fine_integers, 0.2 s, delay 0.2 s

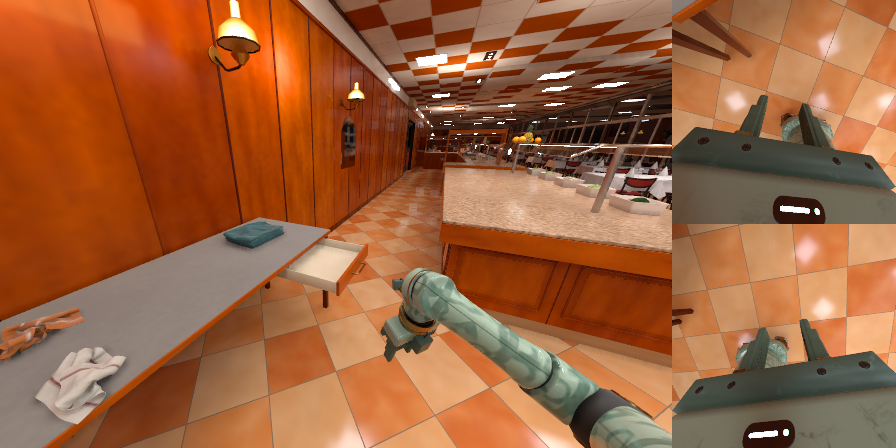R 436 -336 975, 26 0 -96, 0 -100 0, 44. L 433 346 974, 27 1 -96, 1 -100 -1, 44. Base. Head -25 20. Camera 145 -39 1432, 85 -40 -34, -42 -91 0
43632,-33576,97520,31091,-4,4182,4378,43311,34560,97363,-31043,-154,-4252,4428,0,0,0,-4374,3505

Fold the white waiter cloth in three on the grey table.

43578,-33580,97543,31092,-5,4200,4378,43262,34552,97393,-31037,-154,-4253,4428,5700,-4612,1491,-4372,3507
